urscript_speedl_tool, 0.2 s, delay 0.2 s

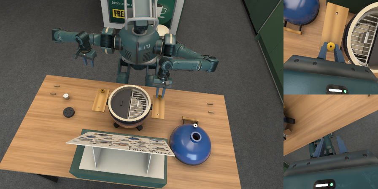R -297 880 816, 0 100 -1, -94 0 34, 38. L 160 902 599, -4 91 -40, -99 0 11, 23. Base. Camera 1879, 5 83 56, 100 -5 0

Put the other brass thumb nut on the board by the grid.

speedl(in_tool([0.000, 0.000, 0.000, 0.00, 0.00, 0.00]), a=5) # right
rq_move(168) # right
speedl(in_tool([-0.006, 0.000, 0.016, 0.00, 0.00, 0.00]), a=5) # left
rq_move(253) # left
set_base([0.000, 0.000, 0.00])
